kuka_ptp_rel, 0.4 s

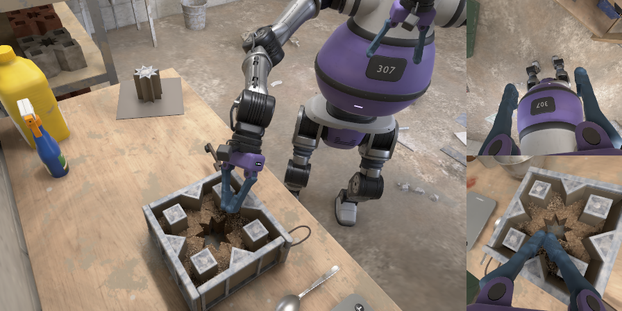R joints 73 27 -49 42 43 -59 -133, 798 -390 1007, 66 -9 -75, -49 -80 -34, 0. L joints 110 2 -79 89 -70 101 -89, 371 -63 1172, 0 0 -100, 0 -100 0, 100. Torso joints 261. Camera 1174 -328 1570, -67 -11 -73, -20 98 4

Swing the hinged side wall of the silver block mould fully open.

R: PTP_REL {A1 -3.08, A2 0.57, A3 -0.25, A4 2.00, A5 -0.94, A6 1.79, A7 1.84}
L: PTP_REL {A1 0.01, A2 0.02, A3 0.01, A4 0.05, A5 0.01, A6 -0.01, A7 0.04}
